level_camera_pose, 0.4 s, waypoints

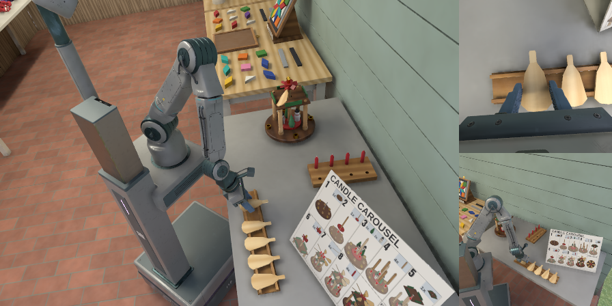R -64 973 780, 40 92 4, 12 0 -99, 46. Base. Camera 1027, -10 67 73, 99 14 0
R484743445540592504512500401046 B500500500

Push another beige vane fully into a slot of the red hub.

R498718474541591493512487402037
